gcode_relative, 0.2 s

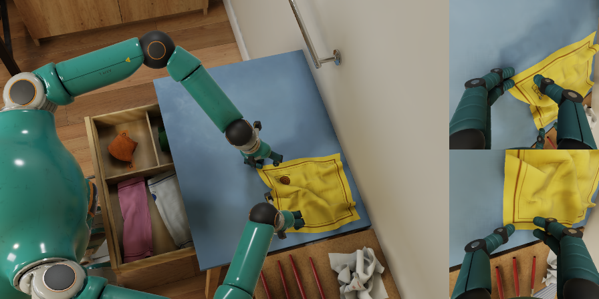R 666 -161 787, 43 4 -90, 90 4 43, 30, tips 0 -24 145, 12 23 147, -12 23 147. L 668 42 787, 42 -10 -90, 79 -44 42, 31, tips 0 24 146, 12 -23 147, -12 -24 147. Base. Camera 324 -467 2180, 15 38 -91, 96 -26 5

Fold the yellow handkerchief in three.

T1 G91 G1 X-18.2 Y4.0 Z-0.2 A-0.4 B1.7 C0.9 S36.2
T2 G91 G1 X-17.1 Y16.3 Z-0.3 A0.4 B1.4 C0.5 S32.3
